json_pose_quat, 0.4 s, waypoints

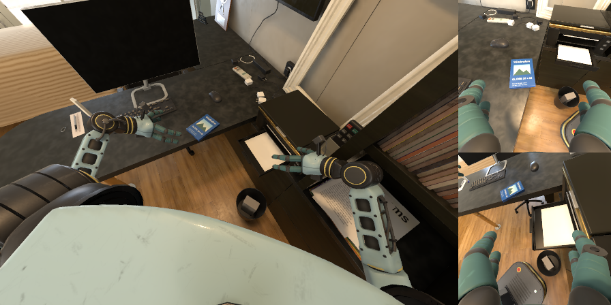R 439 -106 190, 39 63 -67, 67 -69 -27, 112, tips 19 -66 131, 19 66 131, -19 66 131, -19 -66 131. L 427 388 197, 65 -44 -61, -54 -84 3, 112, tips 19 78 124, 19 -79 123, -19 -79 123, -19 79 123. Camera 114 22 694, 47 16 -87, 31 -95 0
{"right": {"position": [0.439, -0.106, 0.190], "rotation": [0.261, -0.866, -0.291, -0.312], "gripper": 0.112, "thumb": [0.019, -0.066, 0.131], "index": [0.019, 0.066, 0.131], "middle": [-0.019, 0.066, 0.131], "ring": [-0.019, -0.066, 0.131]}, "left": {"position": [0.427, 0.388, 0.197], "rotation": [0.136, 0.864, -0.246, 0.417], "gripper": 0.112, "thumb": [0.019, 0.078, 0.124], "index": [0.019, -0.079, 0.123], "middle": [-0.019, -0.079, 0.123], "ring": [-0.019, 0.079, 0.123]}}

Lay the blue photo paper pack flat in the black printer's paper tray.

{"right": {"position": [0.440, -0.106, 0.190]}, "left": {"position": [0.565, 0.355, 0.134], "rotation": [0.102, 0.886, -0.215, 0.398], "thumb": [0.019, 0.070, 0.127], "index": [0.019, -0.068, 0.128], "middle": [-0.019, -0.068, 0.128], "ring": [-0.019, 0.068, 0.128]}}
